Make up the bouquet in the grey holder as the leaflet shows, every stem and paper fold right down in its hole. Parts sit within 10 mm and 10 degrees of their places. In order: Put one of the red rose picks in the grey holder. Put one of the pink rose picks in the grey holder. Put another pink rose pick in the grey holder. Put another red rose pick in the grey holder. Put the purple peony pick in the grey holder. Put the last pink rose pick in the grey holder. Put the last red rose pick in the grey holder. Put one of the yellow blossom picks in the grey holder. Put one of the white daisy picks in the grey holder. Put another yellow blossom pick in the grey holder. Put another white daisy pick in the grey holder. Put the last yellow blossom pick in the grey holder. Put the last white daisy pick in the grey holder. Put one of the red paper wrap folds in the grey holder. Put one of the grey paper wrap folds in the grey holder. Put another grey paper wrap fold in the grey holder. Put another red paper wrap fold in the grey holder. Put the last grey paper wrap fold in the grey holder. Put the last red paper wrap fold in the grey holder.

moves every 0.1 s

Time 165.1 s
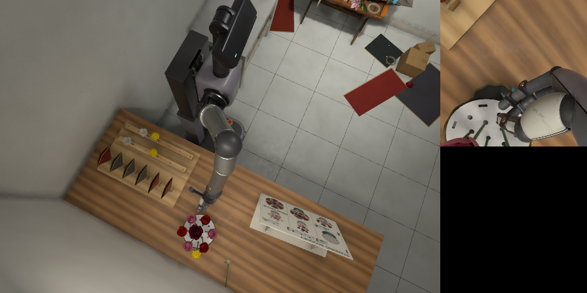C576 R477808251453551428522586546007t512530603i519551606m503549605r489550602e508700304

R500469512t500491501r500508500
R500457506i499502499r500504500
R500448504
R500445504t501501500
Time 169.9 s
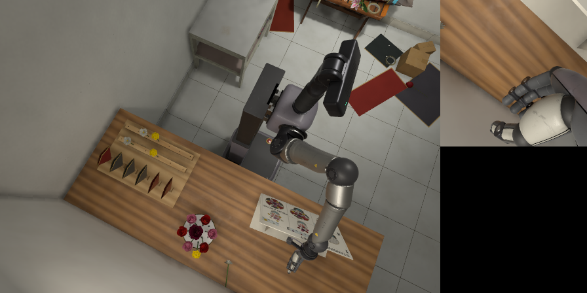C576 R572777190451528417529595515022t513522604i518556606m503556605r489557602e595694279

R513522445475500493500
R507523449475499492500
R502523452476499491500
R498523456476498489500
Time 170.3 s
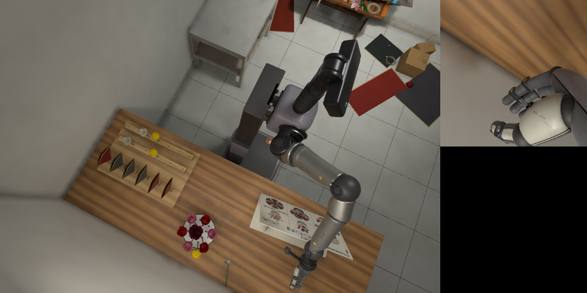C576 R575784173453509412537592490022t513522604i518556606m503556605r489557602e602706268

R495524459477497488500
R492526463479496486500
R489527467481496484500
R485530472485496480500
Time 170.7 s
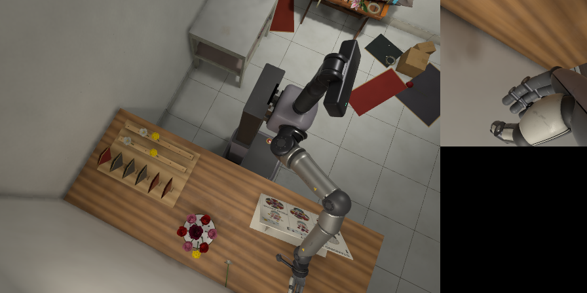C576 R573792160457497410551581472022t513522604i518556606m503556605r489557602e599718257

R482533477488497478500
R478535484494497476500e441524469
R476536489498498476500e436522475
R475535495503499475500
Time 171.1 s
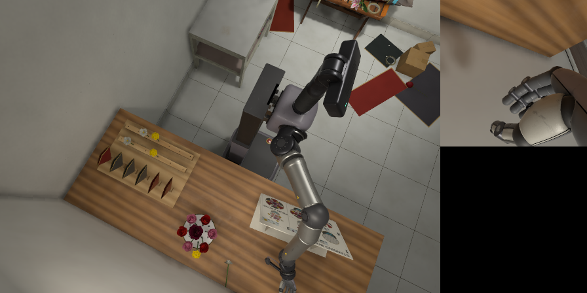C576 R567804155458501409570564469022t513522604i518556606m503556605r489557602e583726247

R474534500507501476500
R473531504510502477500
R472530508512503478500
R471528511513503478500
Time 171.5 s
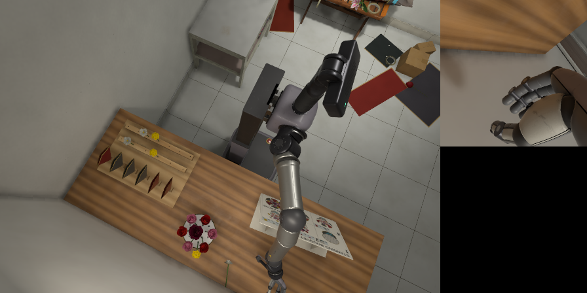C576 R558814155459521411584547473022t513522604i518556606m503556605r489557602e565731243

R470527514514504479500
R470525517515505480500
R470524519515506481500
R468522521515507481500
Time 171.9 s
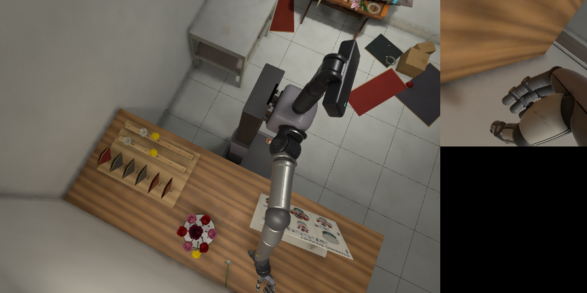C576 R548823160462544419591532474022t513522604i518556606m503556605r489557602e553734244

R467521522516508482500
R464520525516508482500
R462519526516508483500
R459518528516509484500
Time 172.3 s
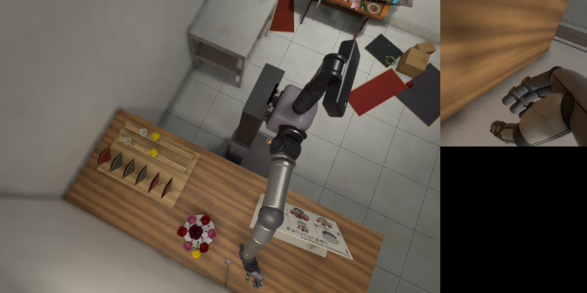C576 R537830168466564431594519471022t513522604i518556606m503556605r489557602e547737245

R457517529516509485500
R457516528515509486500
R459515526513508488500
R464514523511507490500
